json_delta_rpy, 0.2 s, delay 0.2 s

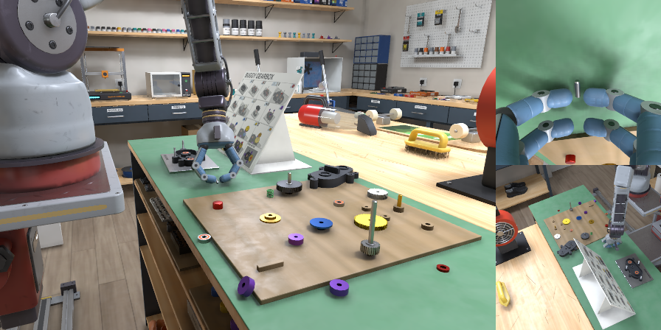R 564 231 7, -8 -34 -94, 98 -22 0, 10, tips 18 -13 131, 18 13 130, -18 13 130, -18 -13 130. Base. Camera 288 -566 289, 39 88 -27, 91 -41 0

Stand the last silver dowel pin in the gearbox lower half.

{"arm": {"grip": 0.00, "thumb": {"thumb_x": 0.0, "thumb_y": 3.6, "thumb_z": 0.0}, "index": {"index_x": 0.0, "index_y": -3.0, "index_z": 0.0}, "middle": {"middle_x": 0.0, "middle_y": -3.2, "middle_z": 0.1}, "ring": {"ring_x": 0.0, "ring_y": 3.8, "ring_z": 0.1}}}
